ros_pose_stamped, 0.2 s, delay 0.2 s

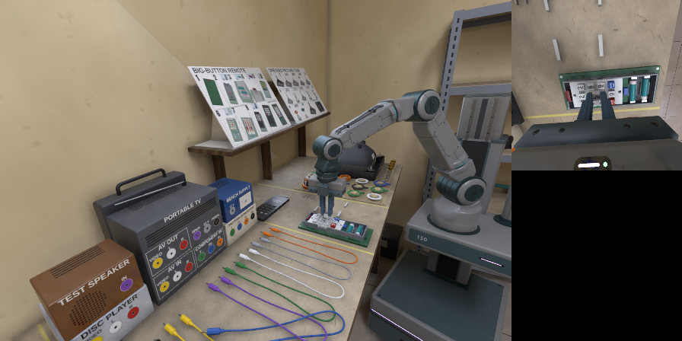R 537 -271 62, -1 0 -100, -24 97 0, 14. Base. Camera 1153 122 479, -60 -73 -33, -75 66 -9
pose: {position: {x: 0.5366, y: -0.2711, z: 0.0617}, orientation: {x: 0.118, y: -0.993, z: 0.000, w: 0.004}}
gripper: {position: 0.0136}
base: {forward: 0.0000, left: 0.0000, turn_left: 0.000}

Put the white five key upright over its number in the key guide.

pose: {position: {x: 0.5453, y: -0.2791, z: 0.0513}, orientation: {x: 0.118, y: -0.993, z: 0.002, w: 0.003}}
gripper: {position: 0.0125}
base: {forward: 0.0002, left: 0.0000, turn_left: 0.001}
